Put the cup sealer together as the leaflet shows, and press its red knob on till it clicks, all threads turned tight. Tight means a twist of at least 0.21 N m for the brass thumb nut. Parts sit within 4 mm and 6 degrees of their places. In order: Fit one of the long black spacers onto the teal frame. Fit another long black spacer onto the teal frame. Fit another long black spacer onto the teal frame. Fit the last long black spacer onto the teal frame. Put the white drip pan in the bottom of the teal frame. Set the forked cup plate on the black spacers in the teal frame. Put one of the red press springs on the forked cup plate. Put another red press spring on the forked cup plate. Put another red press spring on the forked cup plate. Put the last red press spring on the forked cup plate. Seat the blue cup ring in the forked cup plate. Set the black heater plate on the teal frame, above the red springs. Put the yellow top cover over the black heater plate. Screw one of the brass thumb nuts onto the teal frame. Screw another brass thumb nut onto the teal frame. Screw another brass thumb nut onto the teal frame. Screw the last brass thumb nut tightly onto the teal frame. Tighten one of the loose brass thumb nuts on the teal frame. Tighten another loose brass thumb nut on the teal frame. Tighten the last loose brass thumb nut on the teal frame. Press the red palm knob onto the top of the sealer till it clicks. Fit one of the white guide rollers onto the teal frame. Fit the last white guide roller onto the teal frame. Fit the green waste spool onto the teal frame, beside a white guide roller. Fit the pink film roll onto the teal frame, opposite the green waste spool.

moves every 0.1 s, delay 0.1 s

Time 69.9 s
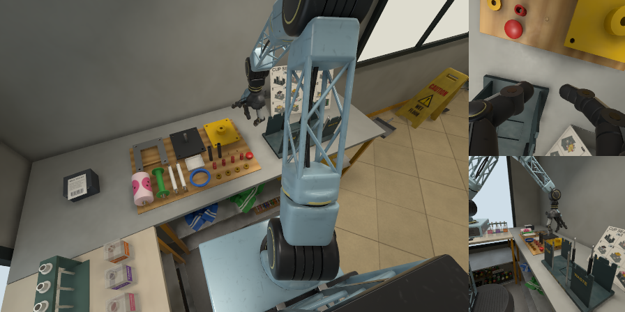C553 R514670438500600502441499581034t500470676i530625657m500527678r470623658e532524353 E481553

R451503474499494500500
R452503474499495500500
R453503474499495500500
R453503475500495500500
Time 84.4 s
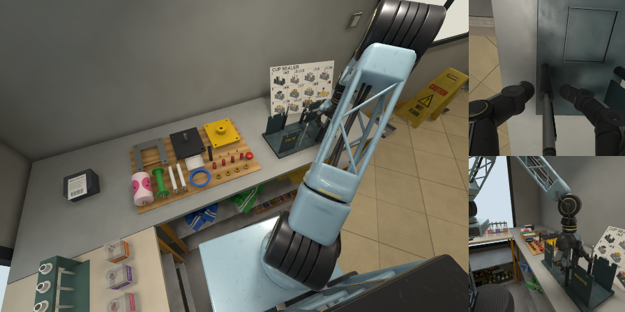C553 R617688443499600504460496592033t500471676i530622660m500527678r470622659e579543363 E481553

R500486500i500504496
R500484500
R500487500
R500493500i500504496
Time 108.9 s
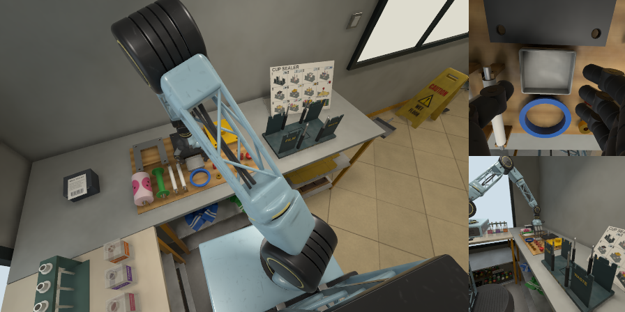C553 R443700402500600500593500537089t500443676i530555678m500555678r470554678e466538338 E481553

R503505497
R505512494500499500500
R506520492
R506524493500499500500
R504522495
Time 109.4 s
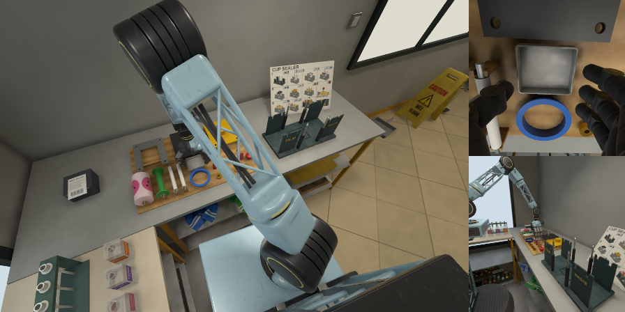C553 R445706400500600500593500538089t500443676i530555678m500555678r470554678e465541341 E481553

R502515499
R500507499
Rt500501500
R500500500
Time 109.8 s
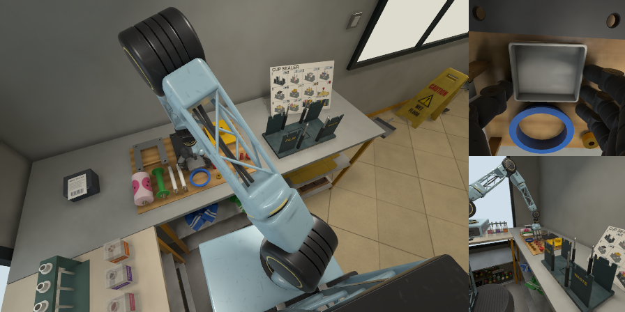C553 R446712399500600500592500538089t500443676i530555678m500555678r470554678e465543343 E481553

Ri500498500m500498500r500498500
Rt500505500i500495500m500495500r500495500
Rt500508500i500491500m500491500r500491500
Rt500499500i500499500m500501500r500489500
Ri500501500m500501500r500488500
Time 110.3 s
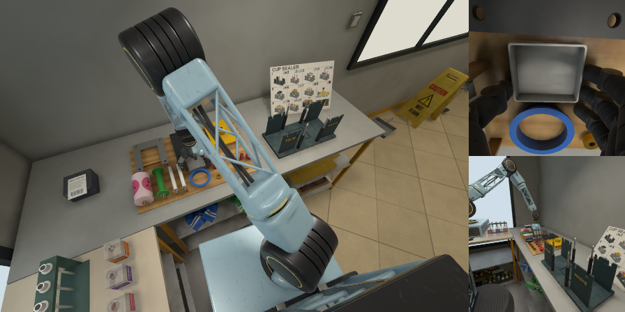C553 R446712399500600500592500538086t500443676i530552678m500553678r470548678e465543343 E481553

Rr500489500
Rt500502500i500499500m500499500r500501500
Rt500507500i500496500m500496500r500502500
Rt500512500i500493500m500494500r500500499
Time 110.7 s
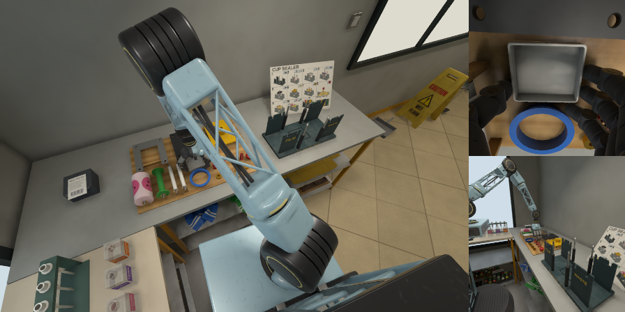C553 R446712399500600500592500538088t500442676i530553678m500554678r470540678e465543343 E481553

Rt500512499m500493499r500497499
Rt500512499i500491500m500491500r500496500
Rt500512499r500497500
Ri500490499
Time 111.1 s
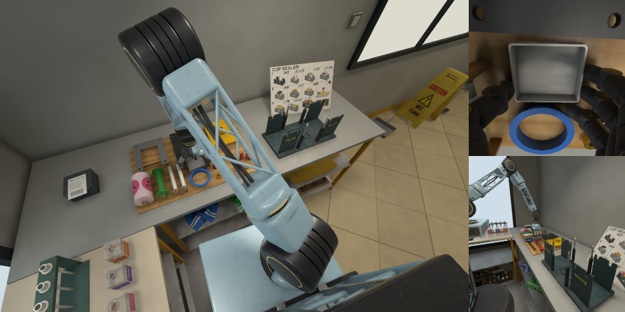C553 R446712399500600500592500538085t500445676i530553678m500554678r470538677e465543343 E481553

Rm500490499
hold
R500499500
R500493500
R500485500
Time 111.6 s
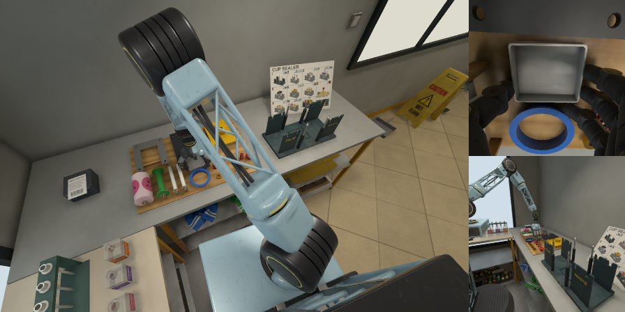C553 R446711399500600500592500538085t500445676i530553678m500554678r470537677e465543343 E481553

R501473500
R503464501
R513465505
R525472509
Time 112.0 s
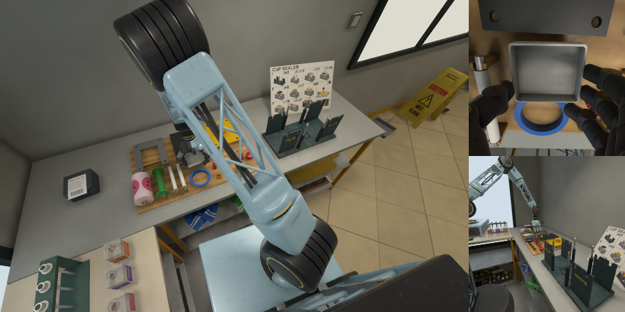C553 R448698400500600500592500538085t500445676i530552678m500554678r470537677e469535337 E481553

R540479514
R549481517
R554482518
R554483519
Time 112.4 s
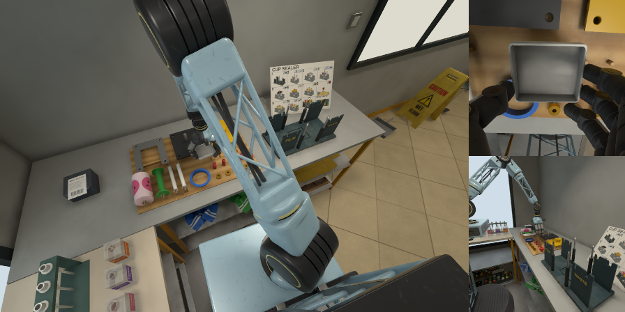C553 R466690406500600500592500538085t500445676i530552678m500554678r470537677e481529338 E481553

R555483518
R555483518499501499500
R555483519
R554483519
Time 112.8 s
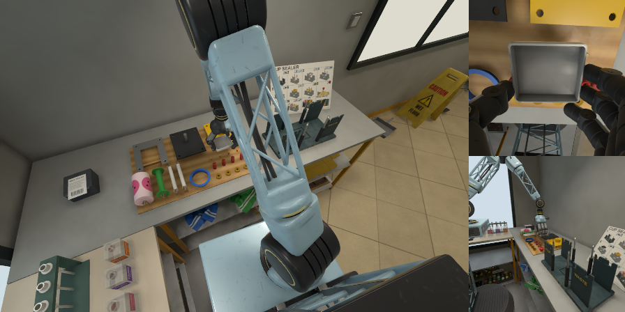C553 R489683414500600500593500538085t500445676i530552678m500554678r470537677e493525341 E481553

R554483519
R554483518
R554483518
R554483519
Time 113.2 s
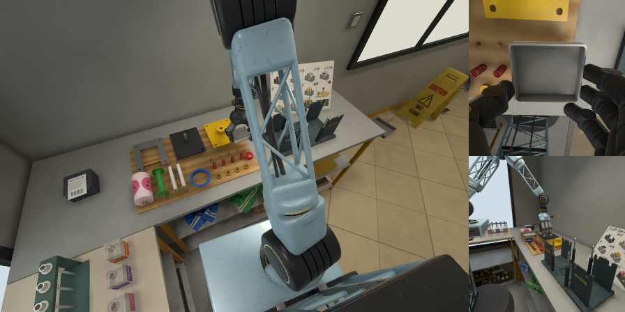C553 R511676421500600500593500538085t500445676i530552678m500554678r470537677e505522344 E481553

R554483519
R554483519
R554483518
R555483518
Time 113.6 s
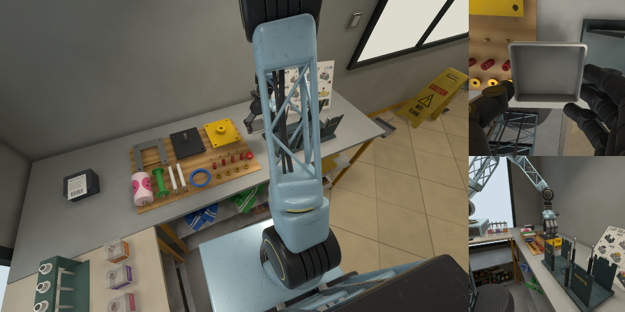C553 R533669429500600500593500538085t500445676i530552678m500554678r470537677e515522347 E481553

R554484519
R554483519500501500500
R554483518
R555483518
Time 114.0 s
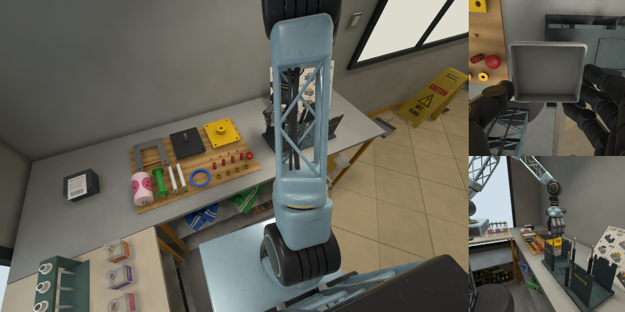C553 R556662436500600499593500537085t500445676i530552678m500554678r470537677e524523351 E481553

R555486519
R555491519
R555500519
R553511518500500499500
